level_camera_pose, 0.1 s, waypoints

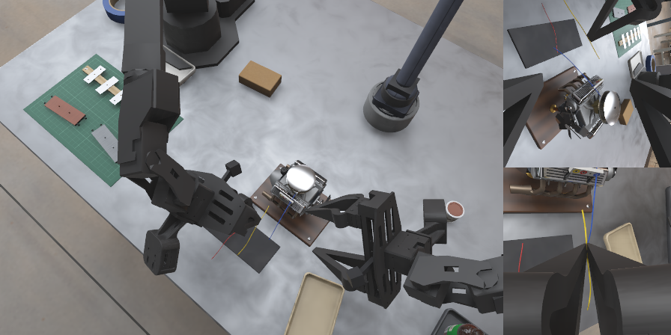R -2 544 175, 61 78 -8, 61 -54 -57, 1. L 90 508 149, -69 56 45, -20 -75 63, 66. Camera 660, -1 90 44, 100 1 0
R500636294561578492561446443001 L523627287431556545480425563066

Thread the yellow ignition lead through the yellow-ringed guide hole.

R500636294562578491561445443000 L523627287431556545479425563066
